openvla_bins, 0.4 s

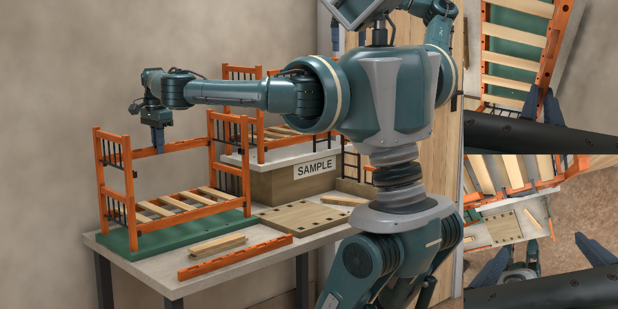R 375 -346 1945, 4 97 22, 80 -16 58, 110. L -217 -16 1800, 4 97 24, -61 -16 77, 11. Base. Camera 1406, -4 -97 -23

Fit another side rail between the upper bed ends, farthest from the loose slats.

128 128 128 128 128 128 255 128 128 128 128 128 128 61 128 128 128
